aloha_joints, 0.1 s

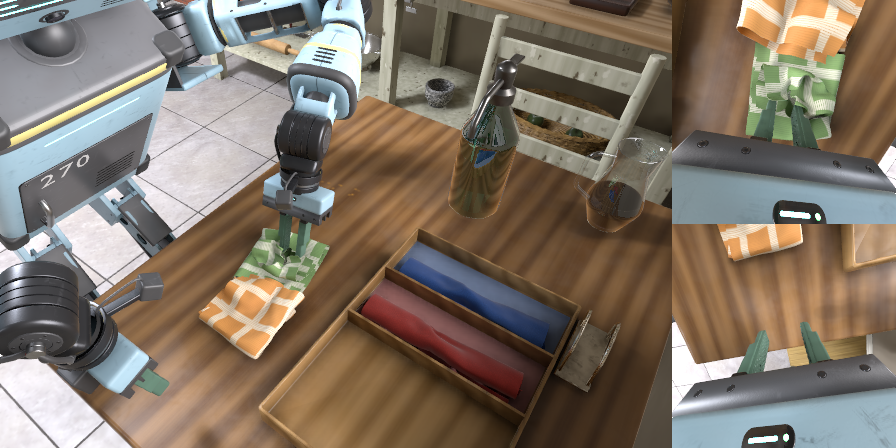R joints 138 51 -101 107 107 -75 -37, 509 -205 860, 0 26 -97, 100 2 0, 45. L joints 144 40 -119 116 -80 52 169, 474 121 792, 5 -30 -95, -99 -16 0, 23. Torso joints 288. Base. Camera 897 -307 1446, -43 56 -71, 80 60 0
[2.508, 0.699, -2.083, 2.032, -1.396, 0.901, 2.948, 0.20, 2.410, 0.896, -1.760, 1.873, 1.866, -1.314, -0.652, 0.41, 0.288, 0.000, 0.000, 0.000]

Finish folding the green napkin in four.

[2.473, 0.767, -2.065, 2.052, -1.404, 0.829, 2.901, 0.20, 2.411, 0.895, -1.760, 1.873, 1.866, -1.314, -0.651, 0.41, 0.288, 0.000, 0.000, 0.000]
